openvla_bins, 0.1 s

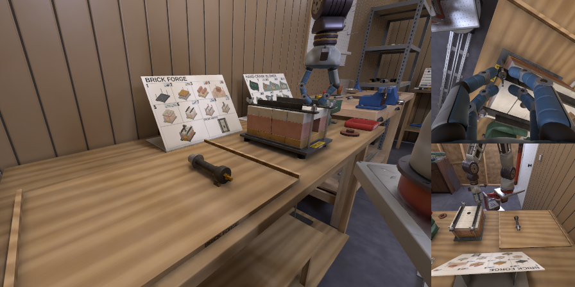R 309 -137 618, 0 94 35, -93 -13 35, 18, tips 19 -17 147, 18 17 147, -18 17 146, -18 -16 146. Base. Camera 1096, -1 -94 -34

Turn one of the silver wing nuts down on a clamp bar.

128 131 129 128 130 128 25 128 131 128 128 124 127 128 125 127 128 130 128 128 128 128
